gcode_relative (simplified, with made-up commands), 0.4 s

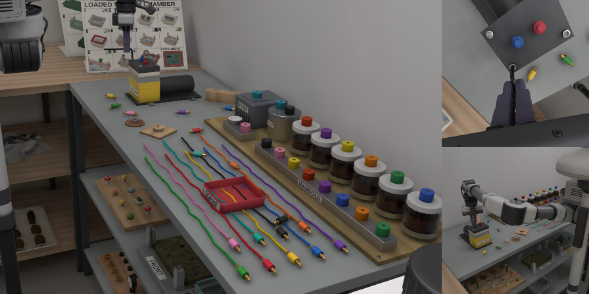R 684 285 171, 0 0 -100, -48 -88 0, 4. Base. Camera -174 -1436 680, 54 73 -41, 82 -58 5

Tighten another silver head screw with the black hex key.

G91 G1 X-1.1 Y0.0 Z0.5 A0.0 B0.0 C0.0 S0.2
